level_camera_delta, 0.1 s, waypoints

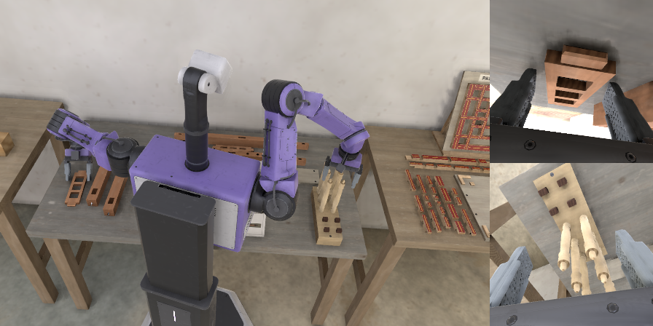R 403 997 971, 0 100 0, -96 0 29, 94. L -615 1255 1159, 4 74 -67, 100 0 6, 76. Base. Camera 1276, 5 69 72, 100 -7 0

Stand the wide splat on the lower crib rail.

R500500500 L500500500500500500463 B500500500
